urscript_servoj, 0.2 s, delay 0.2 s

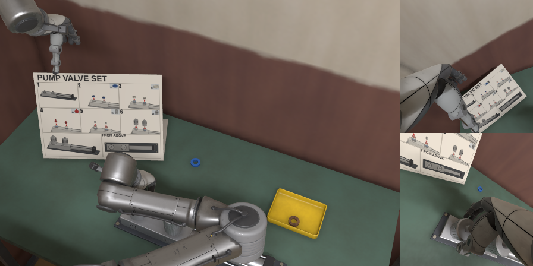R joints 55 68 -66 140 56 -92 108, 494 -235 113, -27 13 -95, 86 -41 -30, 63, tips 12 12 134, 25 91 135, 7 90 135, -11 44 72. L joints 113 33 -68 62 -102 88 -127, 695 -45 480, 0 0 -100, -100 0 0, 104, tips 9 10 133, 25 -112 135, 6 -113 135, -11 -113 131. Torso joints 728. Camera -149 -529 1227, 64 10 -76, 15 -99 -1
servoj([0.9531, 1.1903, -1.1538, 2.4461, 0.9699, -1.6130, 1.8880]) # right
rq_move(101) # right
set_thumb([0.012, 0.012, 0.134]) # right
set_index([0.025, 0.091, 0.135]) # right
set_middle([0.007, 0.090, 0.135]) # right
set_ring([-0.011, 0.044, 0.072]) # right
servoj([1.9658, 0.5742, -1.1922, 1.0760, -1.7728, 1.5412, -2.2221]) # left
rq_move(0) # left
set_thumb([0.009, 0.010, 0.133]) # left
set_index([0.025, -0.112, 0.135]) # left
set_middle([0.006, -0.113, 0.135]) # left
set_ring([-0.011, -0.113, 0.131]) # left
set_torso([0.728])

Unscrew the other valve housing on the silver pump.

servoj([0.9482, 1.1873, -1.1568, 2.4440, 0.9600, -1.6107, 1.8893]) # right
rq_move(109) # right
set_thumb([0.013, 0.015, 0.134]) # right
set_index([0.025, 0.088, 0.136]) # right
set_middle([0.007, 0.087, 0.135]) # right
